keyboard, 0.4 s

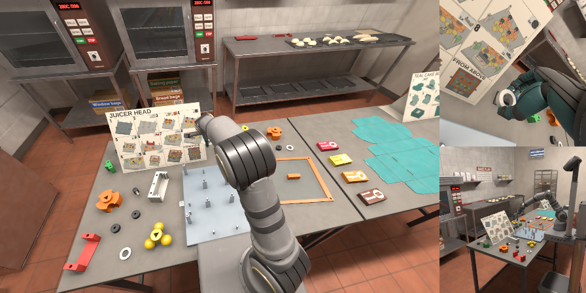R -55 561 557, 1 100 -1, 4 1 100, 30, tips 13 16 105, 18 59 105, 3 59 105. Base. Head -12 47. Camera 713, 0 73 68, 100 0 0

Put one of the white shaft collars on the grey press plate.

> a7 f11 s92 e15 x15
